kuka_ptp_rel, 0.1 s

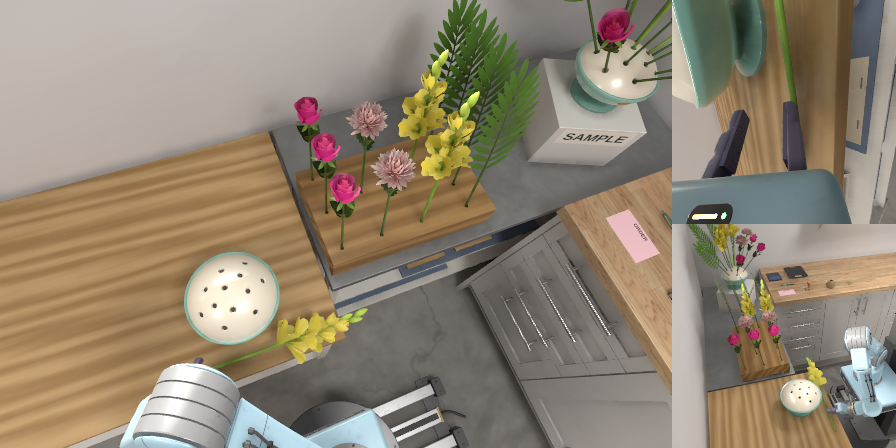R joints -30 40 34 136 -112 89 26, 376 215 843, 66 -44 -61, -71 -10 -70, 38. Torso joints 450. Base. Camera 268 27 1793, 34 -20 -92, -36 -93 7

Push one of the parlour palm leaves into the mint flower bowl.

PTP_REL {A1 0.03, A2 -1.12, A3 0.45, A4 -0.26, A5 1.25, A6 -0.01, A7 -1.21}
GRIP(41.5)
